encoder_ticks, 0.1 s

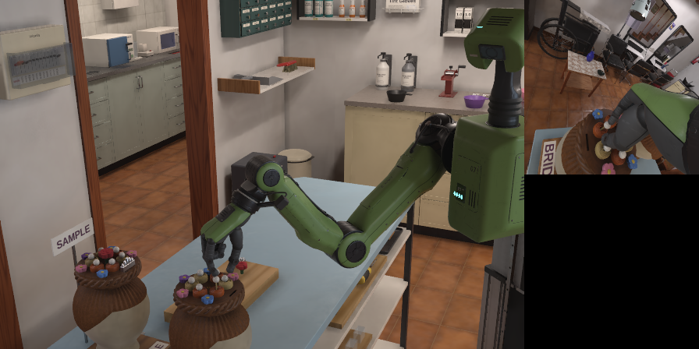R joints 46 -3 96 -103 -6, 643 -128 1106, 4 -2 -100, 99 12 4, 9, tips 15 30 125, 16 63 125, 6 43 71, -10 40 66. Torso joints 762. Base. Camera 979 1012 1734, -33 -88 -33, -93 36 -3
2576,2012,3136,876,1982,9,15,30,125,16,63,125,6,43,71,-10,40,66,762,0,0,2048

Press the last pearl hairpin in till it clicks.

2554,2013,3129,901,1980,9,15,30,125,15,64,125,6,43,73,-10,40,66,761,0,0,2048
